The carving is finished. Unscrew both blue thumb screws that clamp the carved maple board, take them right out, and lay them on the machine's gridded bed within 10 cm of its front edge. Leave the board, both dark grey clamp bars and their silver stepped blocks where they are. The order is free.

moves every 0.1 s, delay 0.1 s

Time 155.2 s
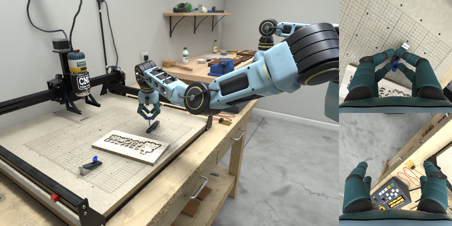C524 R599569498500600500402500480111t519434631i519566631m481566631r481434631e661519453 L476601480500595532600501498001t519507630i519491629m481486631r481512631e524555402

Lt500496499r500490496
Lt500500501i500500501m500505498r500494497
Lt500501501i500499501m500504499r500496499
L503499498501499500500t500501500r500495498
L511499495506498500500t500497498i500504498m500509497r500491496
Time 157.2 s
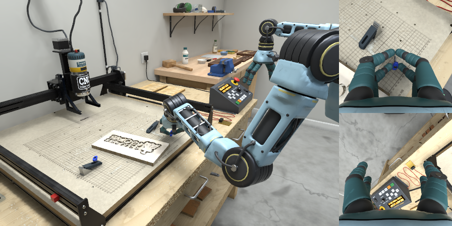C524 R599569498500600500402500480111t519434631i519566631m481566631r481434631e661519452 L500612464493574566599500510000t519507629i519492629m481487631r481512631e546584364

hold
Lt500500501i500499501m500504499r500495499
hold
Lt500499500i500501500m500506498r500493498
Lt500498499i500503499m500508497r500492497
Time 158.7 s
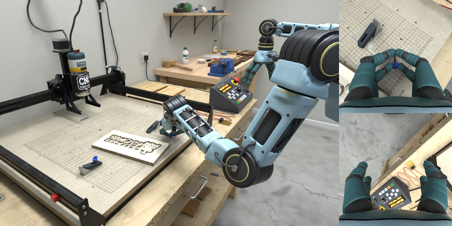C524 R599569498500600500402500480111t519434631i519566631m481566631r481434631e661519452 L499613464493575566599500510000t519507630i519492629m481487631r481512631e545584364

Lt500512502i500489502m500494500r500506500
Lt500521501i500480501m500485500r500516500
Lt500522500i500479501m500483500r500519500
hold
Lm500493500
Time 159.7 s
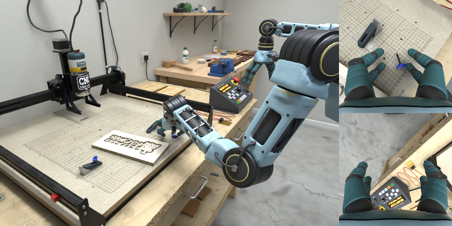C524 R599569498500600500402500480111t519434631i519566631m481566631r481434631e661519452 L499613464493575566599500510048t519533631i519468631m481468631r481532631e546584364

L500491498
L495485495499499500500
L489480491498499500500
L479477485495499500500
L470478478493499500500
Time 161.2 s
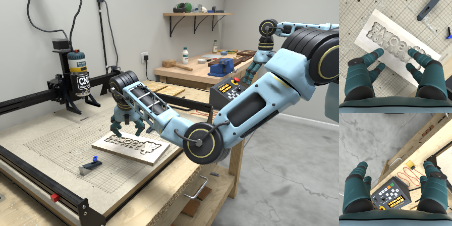C524 R599569498500600500402500480111t519434631i519566631m481566631r481434631e661519452 L456598433490592538598503517048t519533631i519468631m481468631r481532631e517565365

L455501467489497500500
L459503470490497500500
L467505475491497500500
L475507480493497501500
L485507487
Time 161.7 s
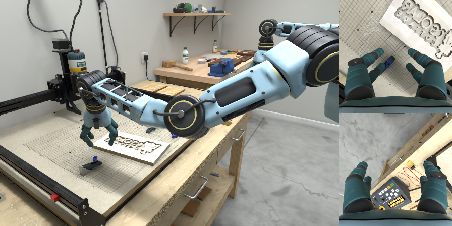C524 R599569498500600500402500480111t519434631i519566631m481566631r481434631e661519453 L436600420491597523598504521048t519533631i519468631m481468631r481532631e508552371

L493504493
hold
hold
hold
hold
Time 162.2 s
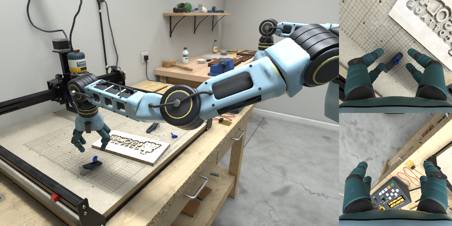C524 R599569498500600500402500480111t519434631i519566631m481566631r481434631e661519453 L433602417490597521597506522048t519533631i519468631m481468631r481532631e508550371

hold
L503499499
hold
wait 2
L503504500t500495500i500505500m500505500r500495500
L504509500500501499500
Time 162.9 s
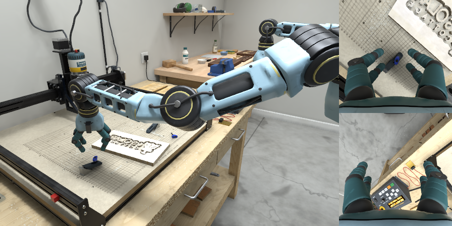C524 R599569498500600500402500480111t519434631i519566631m481566631r481434631e661519452 L433602417490597521597506522046t519532631i519469631m481469631r481532631e508551371

L504513500t500495500i500505500m500505500r500495500
L504514500t500495500i500505500m500505500r500495500
L503514499t500495500i500505500m500505500r500495500
L502512499t500495500i500505500m500505500r500495500
L502509499500500500500t500495500i500505500m500505500r500495500
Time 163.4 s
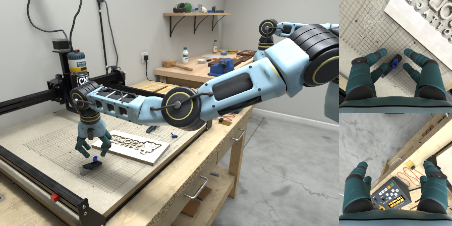C524 R599569498500600500402500480111t519434631i519566631m481566631r481434631e661519453 L434609418491597521598505521030t519523631i519477631m481477631r481524631e509551373

L502506499t500495500i500505500m500505500r500495500
L502502499500498500500t500495500i500505500m500505500r500495500
L502500499500496500500t500495500i500505500m500505500r500495500
L501499498501489500500t500495500i500505500m500505500r500495500
L500499498502481499500t500495500i500505500m500505500r500495500
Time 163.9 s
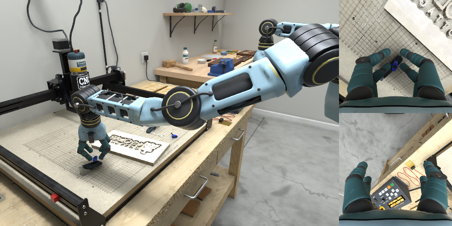C524 R599569498500600500402500480111t519434631i519566631m481566631r481434631e661519453 L434611418490597520596504527015t519515631i519484631m481484631r481517631e509552374

L498498496504463500500t500495500i500505500m500505500r500495500
L497498495505446500500t500495500i500505500m500499500r500495500
L497498493505435502500t500499500i500502499m500502499r500499499
L498498492505432503500t500496498i500508497m500511496r500492497
L499498491504431504500t500492495i500515492m500520491r500484492
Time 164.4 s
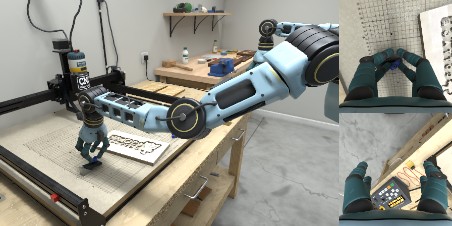C524 R599569498500600500402500480111t519434631i519566631m481566631r481434631e661519453 L432611416475596513548501588003t519510630i519490630m481483632r481513631e513559371

L501498491503431504500t500487493i500520489m500527487r500477488
L503498491502430504500t500489494i500517490m500527486r500476487
L504498492502432503500t500495498i500508496m500517493r500484493e499489527
L505498494502443503500t500503501i500498501m500507498r500494498
L506498495502455503500t500505502i500495502m500504499r500496499
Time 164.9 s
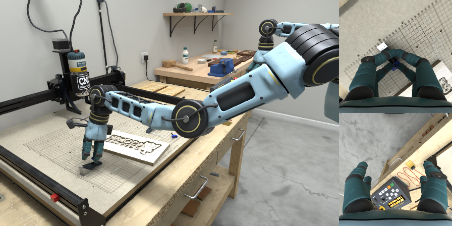C524 R599569498500600500402500480111t519434631i519566631m481566631r481434631e661519453 L432611411471595486448497585000t519507629i519495628m481486631r481513631e514558380

L505498496503463503500i500496501
L504498496503467503500t500499499i500502499m500510496r500490496e506491530
L504498497502477502500t500489495i500515492m500522489r500478489e508493530
Lt500482490i500525484m500533481r500468481e507495521
L504499499t500486492i500521486m500531482r500470482
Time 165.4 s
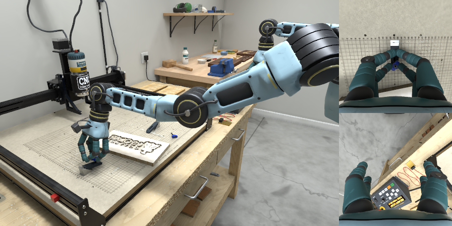C524 R599569498500600500402500480111t519434631i519566631m481566631r481434631e661519453 L433611410476594477417492555000t519506628i519496627m481488630r481512631e516556390

Lt500493496i500512493m500522489r500478489
Lt500499500i500502499m500512495r500487495
L502499499t500506502i500493502m500503499r500496498
L502498500499505500500i500493502r500496498
L499497501498524498500t500508502i500491503m500500499r500499499
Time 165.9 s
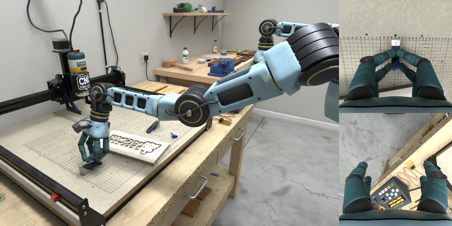C524 R599569498500600500402500480111t519434631i519566631m481566631r481434631e661519453 L433610410475594478419492558005t519512630i519490629m481487631r481514631e517556390

L497496503496545496500t500510502i500488503m500494500r500505500
L497495504495558496500t500512501i500486502m500491500r500509500
L498494505496563497500m500491501
L500495506498564498500t500504500i500494500
L500496506499564498500i500498500
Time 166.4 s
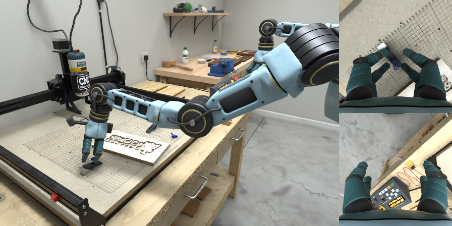C524 R599569498500600500402500480111t519434631i519566631m481566631r481434631e661519452 L431609413469595496487500599031t519524631i519476631m481478631r481522631e518562383

L502498506499564497500m500499500
L503499506498563497500
L505499506497563497500t500499500i500501500
L506499505496563498500
L507498504495564499500
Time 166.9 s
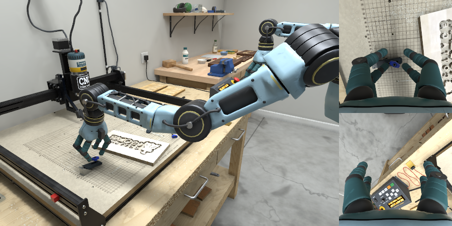C524 R599569498500600500402500480111t519434631i519566631m481566631r481434631e661519452 L433609417484597519583503556030t519523631i519477631m481477631r481523631e514559378

L509499502494564501500
L510501500494563504500
L511503499494563506500
L511504497495563506500
L510504496496558506500
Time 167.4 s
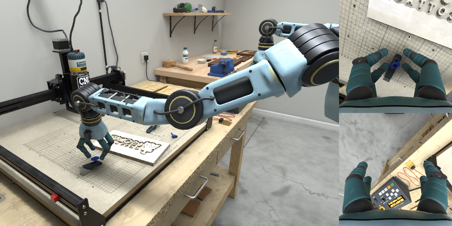C524 R599569498500600500402500480111t519434631i519566631m481566631r481434631e661519453 L437611418497598518591511460030t519523631i519477631m481477631r481523631e510552377

L507503496497538504500
L504500497499518502500
hold
hold
L503499499
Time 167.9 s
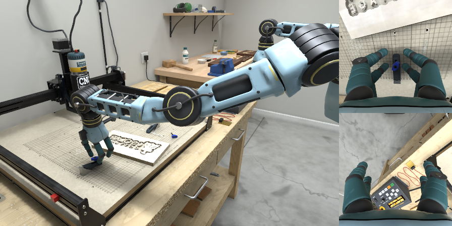C524 R599569498500600500402500480111t519434631i519566631m481566631r481434631e661519453 L438611417499598517578512439030t519523631i519477631m481477631r481523631e509551377

hold
hold
L502498499500499500500t500495500i500505500m500506500r500495500
L502498499500497500500
L501498499500492499500t500495500i500505500m500506500r500495500
L500499500501484498500t500495500i500505500m500506500r500495500
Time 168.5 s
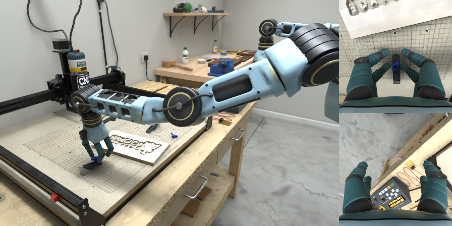C524 R599569498500600500402500480111t519434631i519566631m481566631r481434631e661519452 L438611417498598517581512442021t519518631i519481631m481482631r481519631e509552377

L497498501503466496500t500495500i500505500m500506500r500495500
L495498501504447494500t500495500i500505500m500506500r500495500
L493498500506436494500t500495500i500505500m500501500r500495500
L492498498507432495500t500496500i500505500m500501499r500500499
L493498496508431497500t500498499i500504498m500508497r500494498
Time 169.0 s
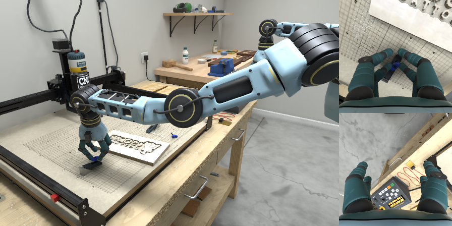C524 R599569498500600500402500480111t519434631i519566631m481566631r481434631e661519453 L434611418490597520596504527005t519510631i519489631m481483632r481516631e511554378

L494498494508430499500t500494497i500512495m500518493r500485494
L496498493506430501500t500489494i500519490m500526488r500477489
L498498492505430503500t500487493i500520488m500530484r500473486
L500498491503430504500t500491495i500513492m500525487r500478488
L502498491502429504500t500499499i500503498m500515494r500487495
